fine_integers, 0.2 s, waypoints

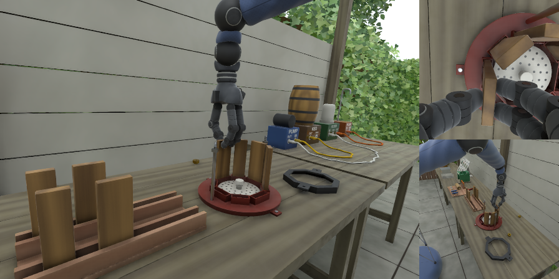R 554 -712 155, -4 1 -100, -83 55 4, 9, tips 0 -17 176, 15 15 178, -15 15 178. Base. Camera 409 -43 297, 27 -94 -20, -96 -29 6
55395,-71191,15458,14749,-27373,-378,941,0,-1705,17611,1517,1506,17793,-1517,1466,17791,0,0,0

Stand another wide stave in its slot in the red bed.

55396,-71204,15363,14748,-27370,-390,1434,0,-2005,17612,1517,1806,17793,-1517,1766,17791,-2,-4,1
